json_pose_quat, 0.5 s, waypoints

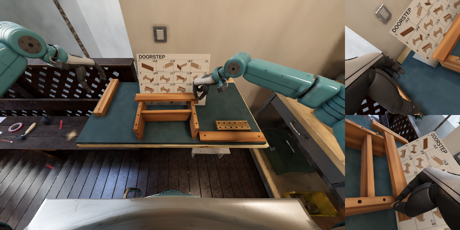R 543 -129 188, -1 0 -100, 64 77 0, 0, tips 15 37 124, 16 55 126, 6 44 64. L 535 332 276, 0 0 -100, -95 32 0, 72, tips 15 -3 124, 21 -90 125, 4 -90 125. Base. Head 0 52. Camera 114 0 582, 62 0 -78, 0 -100 0
{"right": {"position": [0.543, -0.129, 0.188], "rotation": [0.003, -0.342, -0.940, 0.000], "gripper": 0.000, "thumb": [0.015, 0.037, 0.124], "index": [0.016, 0.055, 0.126], "middle": [0.006, 0.044, 0.064]}, "left": {"position": [0.535, 0.332, 0.276], "rotation": [0.000, 0.584, -0.812, -0.002], "gripper": 0.072, "thumb": [0.015, -0.003, 0.124], "index": [0.021, -0.090, 0.125], "middle": [0.004, -0.090, 0.125]}, "base": [0.000, 0.000, 0.000], "head": [-0.002, 0.899]}

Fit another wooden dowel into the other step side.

{"right": {"position": [0.546, -0.116, 0.174], "rotation": [0.001, -0.342, -0.940, -0.002], "thumb": [0.016, 0.044, 0.122], "index": [0.017, 0.048, 0.124]}, "left": {"position": [0.535, 0.332, 0.277], "middle": [0.004, -0.089, 0.125]}, "head": [0.000, 0.897]}
